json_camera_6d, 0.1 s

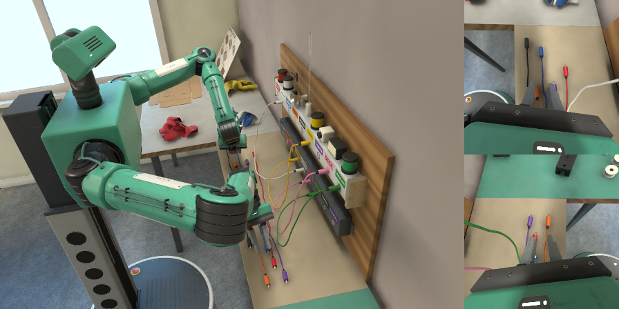R 92 278 1067, 30 95 1, -92 29 -26, 24. L 14 -17 1511, 12 35 93, 99 -5 -11, 24. Base. Camera 913, -10 -82 -56
{"right": {"position": [0.092, 0.278, 1.067], "rotation": [0.248, -0.072, -0.966, -0.922, 0.289, -0.258], "gripper": 0.024}, "left": {"position": [0.014, -0.017, 1.511], "rotation": [-0.004, -0.936, 0.352, 0.992, -0.048, -0.115], "gripper": 0.024}, "base": [0.000, 0.000, 0.000]}

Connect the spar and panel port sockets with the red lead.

{"right": {"position": [0.095, 0.299, 1.081], "rotation": [0.133, -0.041, -0.990, -0.967, 0.213, -0.139], "gripper": 0.024}, "left": {"position": [0.037, -0.021, 1.553], "rotation": [-0.111, -0.927, 0.359, 0.993, -0.121, -0.006], "gripper": 0.024}, "base": [0.000, 0.000, 0.000]}
